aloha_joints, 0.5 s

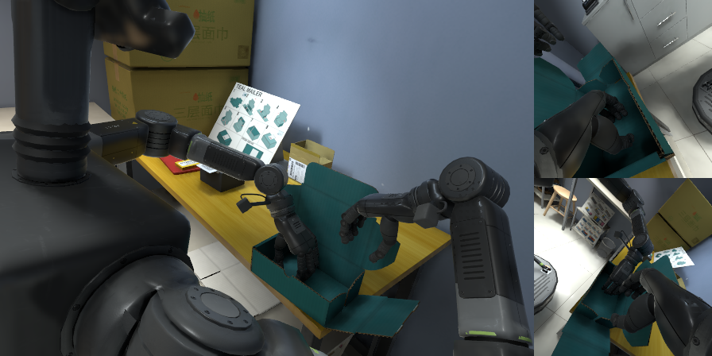R joints 67 43 -29 98 101 -95 -39, 478 -180 180, 0 14 -99, 4 99 14, 43, tips 15 18 125, 21 76 125, 4 76 125, -12 77 121, -28 79 110. L joints 95 23 -98 90 104 -49 -33, 480 -31 19, 0 3 -100, 4 100 3, 36, tips 15 -22 124, 21 -72 126, 4 -72 126, -13 -72 122, -27 -74 109. Torso joints 180. Base. Camera -44 -362 549, 70 57 -43, 67 -74 10
[1.651, 0.404, -1.713, 1.567, 1.820, -0.851, -0.582, 0.37, 0.015, -0.022, 0.124, 0.021, -0.072, 0.126, 0.004, -0.072, 0.126, -0.013, -0.072, 0.122, -0.027, -0.074, 0.109, 1.166, 0.744, -0.514, 1.717, 1.769, -1.655, -0.685, 0.45, 0.015, 0.018, 0.125, 0.021, 0.076, 0.125, 0.004, 0.076, 0.125, -0.012, 0.077, 0.121, -0.028, 0.079, 0.110, 0.180, 0.000, 0.000, 0.000]

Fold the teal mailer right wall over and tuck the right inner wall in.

[1.647, 0.394, -1.733, 1.560, 1.800, -0.850, -0.570, 0.44, 0.015, -0.021, 0.124, 0.020, -0.085, 0.126, 0.005, -0.072, 0.126, -0.013, -0.072, 0.122, -0.027, -0.074, 0.109, 1.023, 0.899, -0.431, 1.640, 1.849, -1.666, -0.922, 0.45, 0.015, 0.018, 0.125, 0.021, 0.076, 0.125, 0.004, 0.076, 0.125, -0.013, 0.077, 0.122, -0.028, 0.079, 0.110, 0.179, 0.000, 0.000, 0.000]
